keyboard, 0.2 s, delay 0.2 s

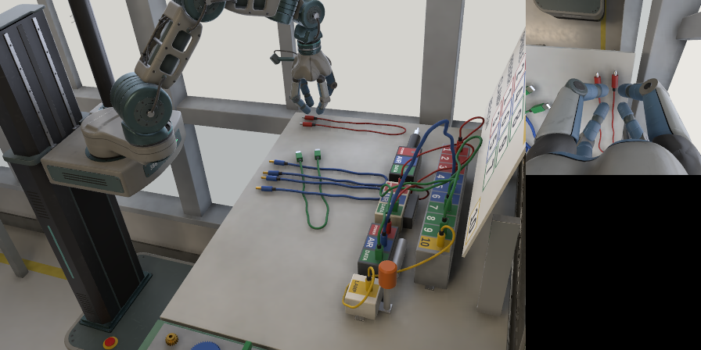R 54 723 1288, 2 100 1, 90 -2 44, 29, tips 0 -24 158, 24 0 157, 0 24 158, -24 0 157. Base. Camera 1634, -7 59 81, 99 12 0

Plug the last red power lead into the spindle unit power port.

-
